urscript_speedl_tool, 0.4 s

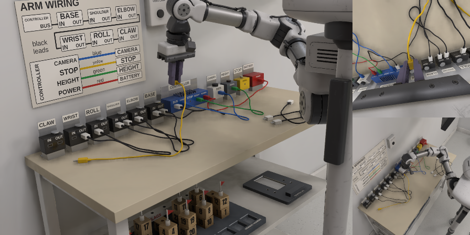R -22 288 1257, -12 98 15, -78 0 -63, 13. Base. Camera 460, -2 31 95, 100 6 0

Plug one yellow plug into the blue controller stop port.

speedl(in_tool([-0.050, -0.205, 0.080, -0.01, 0.00, -0.08]), a=5)
rq_move(255)
set_base([0.000, 0.000, 0.000])
